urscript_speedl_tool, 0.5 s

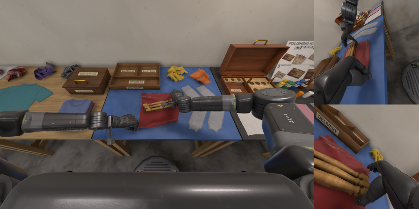R 115 593 450, 0 97 24, -9 -24 97, 96, tips 16 -8 123, 21 106 124, 4 106 125, -13 107 122, -28 104 102. L -134 592 237, 11 99 -1, -87 9 -49, 0, tips 13 -47 123, 23 -48 125, 4 -51 125, -12 -47 122, -27 -48 110. Base. Head 0 54. Camera 624, 0 82 58, 100 0 0

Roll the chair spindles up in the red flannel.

speedl(in_tool([0.000, -0.009, -0.032, 0.02, 0.00, 0.00]), a=5) # right
rq_move(0) # right
set_thumb([-0.002, -0.005, 0.000]) # right
set_index([0.000, 0.000, 0.000]) # right
set_middle([0.000, 0.000, 0.000]) # right
set_ring([0.000, 0.000, 0.000]) # right
set_little([0.000, 0.000, 0.000]) # right
speedl(in_tool([-0.001, 0.000, 0.000, 0.00, 0.00, 0.00]), a=5) # left
rq_move(255) # left
set_thumb([0.000, 0.000, 0.000]) # left
set_index([0.000, 0.000, 0.000]) # left
set_middle([0.000, 0.000, 0.000]) # left
set_ring([0.000, 0.000, 0.000]) # left
set_little([0.000, 0.000, 0.000]) # left
set_base([0.000, 0.000, 0.000])
set_head([0.00, 0.00])
